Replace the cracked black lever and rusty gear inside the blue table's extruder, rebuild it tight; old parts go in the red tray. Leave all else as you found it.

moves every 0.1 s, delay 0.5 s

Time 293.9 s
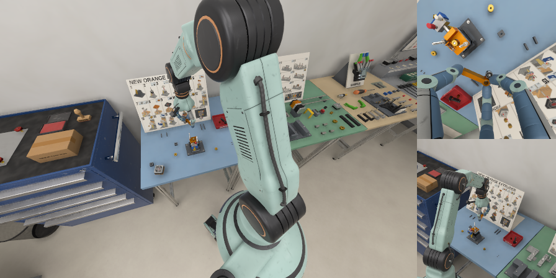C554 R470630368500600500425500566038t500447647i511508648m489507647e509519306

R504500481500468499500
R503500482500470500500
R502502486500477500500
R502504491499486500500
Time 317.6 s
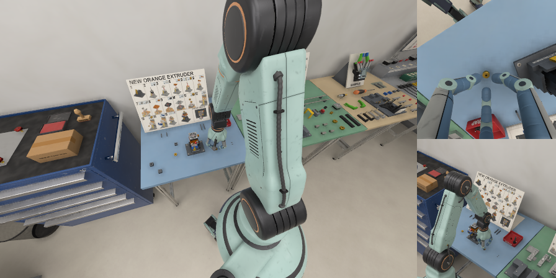C554 R509658348500600500424500565023t500481647i516510647m483510647e519518309

R500509500
hold
hold
hold
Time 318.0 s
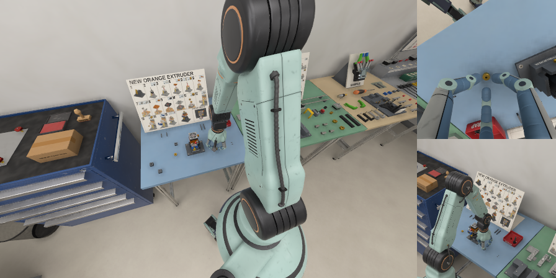C554 R509662348500600500424500565023t500481647i516510647m483510647e518520312

hold
R500501500
R500502500
R500502500
R500502500
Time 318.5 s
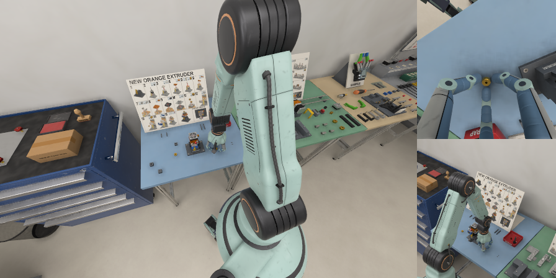C554 R509665348500600500424500565023t500481647i516510647m483510647e517522314

R500500500
hold
hold
hold
hold
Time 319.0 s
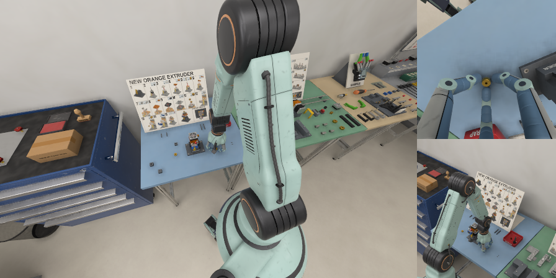C554 R509665348500600500424500565023t500481647i516510647m483510647e517522315

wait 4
Rt500505500i496497500m505498500
hold
Rt500501499i499499499m502499499
Rt500504498i494497497m506496497
Rt500507497i491495495m509495495
hold
Ri493496497m507496497
Ri493496497
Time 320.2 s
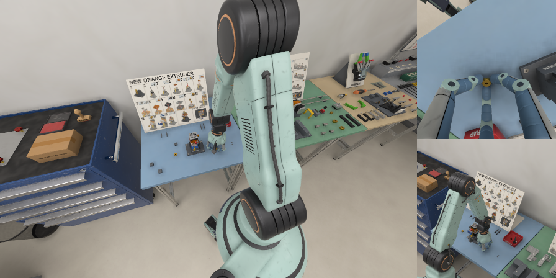C554 R509665348500600500424500565015t500484646i513507646m487508646e517522315

hold
hold
R500496500
R500491500
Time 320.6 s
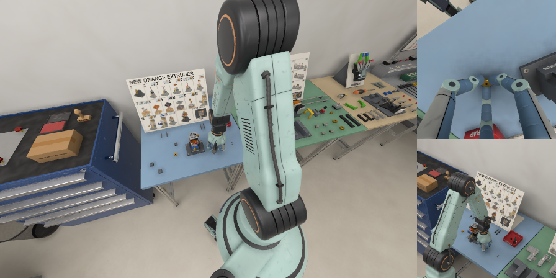C554 R509665348500600500424500565011t500487646i511506645m488507645e517522315

R500487500
R500485499
R500490500
R500496500
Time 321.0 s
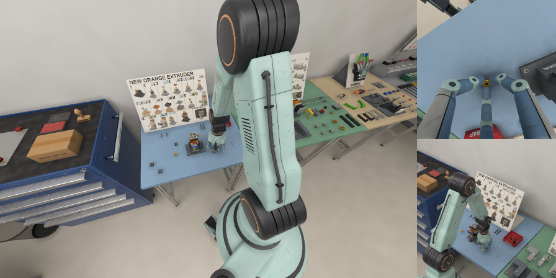C554 R509665348500600500424500565011t500487646i511506646m488507646e517521314

hold
R500500500
R500500500500499500500
R498495500500492500500
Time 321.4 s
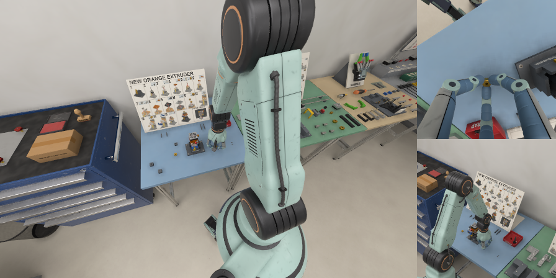C554 R509659348500600500424500565011t500487646i511506646m488507646e519518310

R495489501500484500500
R492483501500476500500
R490479501500469500500
R490477501500466500500
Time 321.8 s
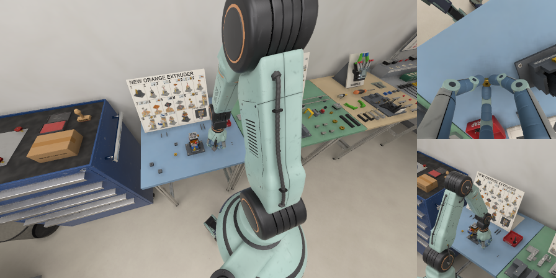C554 R509659348500600500424500565011t500487646i511506646m488507646e519518310

R490477501500466499500
R490477501500466499500
R490477502499466500500
R490477502499466500500
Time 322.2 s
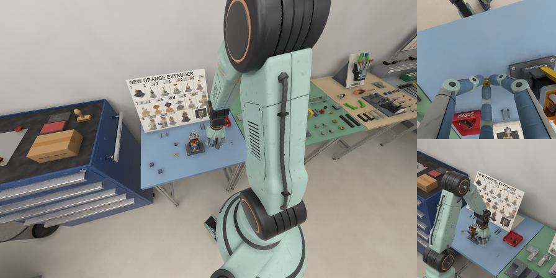C554 R506652348500600500406500535011t500487646i511506646m488507646e519515304

R489478501500466500500
R488478501500466500500
R488479502500466500500i492497497
R486484502500465500500
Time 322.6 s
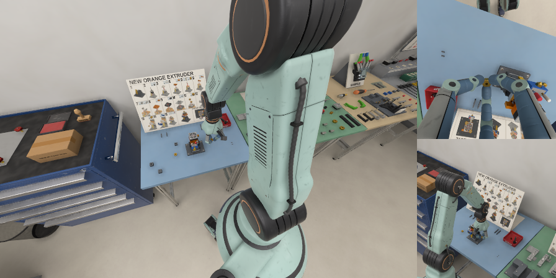C554 R501641349500600500403500477011t500487646i511506646m488507646e521511297

R482488503500465500500
R479492503500466499500
R477496503500466500500
R476499503500466500500
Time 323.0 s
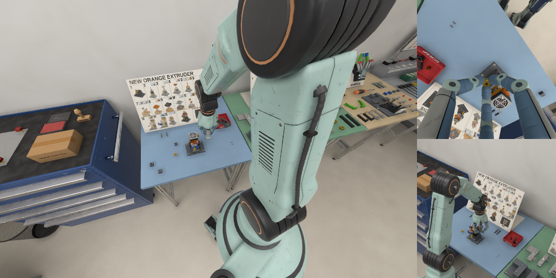C554 R495631349500600500428500431011t500487646i511507646m488507646e522509291

R476500503500466500500i493496496m508497496
R476500504500467500500
R477501503500470500500
R483503502500478500500
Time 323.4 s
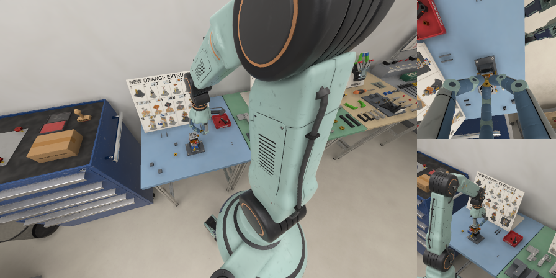C554 R486628351500600500473500404011t500487646i511507646m488506646e520510291

R491504501500487501500
R496503501500494501500
hold
hold
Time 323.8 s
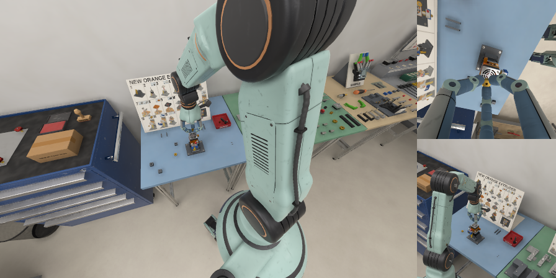C554 R477628352501600500516500401011t500487646i511507646m488507646e516512295

R500504500
R500508501
R500507501
hold
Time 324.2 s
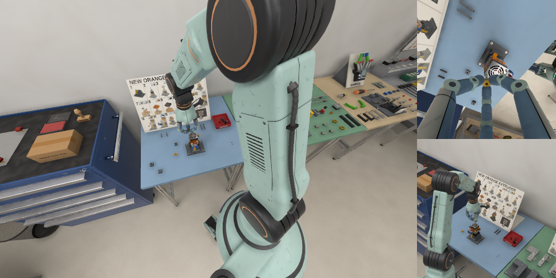C554 R474630352500600500528500404011t500487646i511507646m488507646e514513296

hold
hold
hold
R500501500
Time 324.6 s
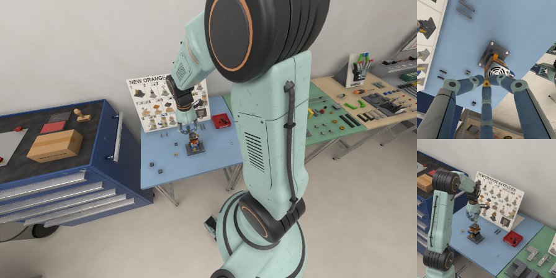C554 R474632352500600500527500404011t500487646i511507646m488507646e513514297

R500502500
R500502500
R500502500
R500502500
R500502500
R500502500
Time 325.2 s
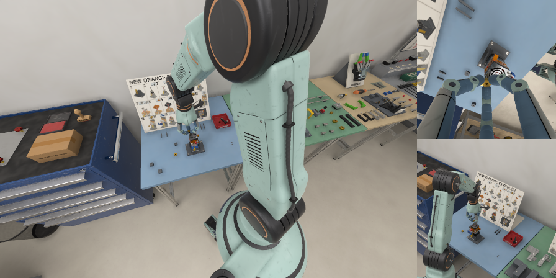C554 R474633352500600500527500404011t500487646i511507646m488507646e513514297

R500502500
R500502500
R500502500
R500502500
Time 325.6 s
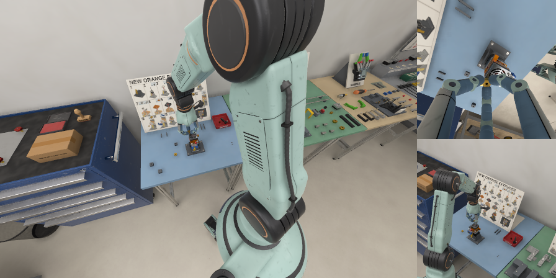C554 R474633352500600500527500404011t500487646i511507646m489507646e513514298

R500502500
hold
R500500500
hold
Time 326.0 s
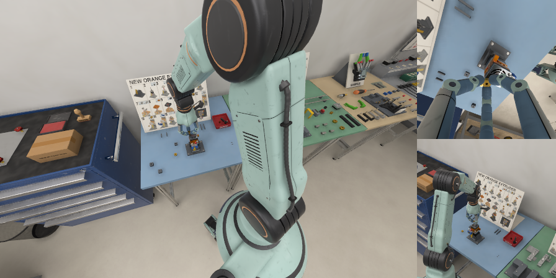C554 R474634352500600500527500404011t500487646i511507646m489507646e513514298

hold
Rt500504498i492496495
hold
hold
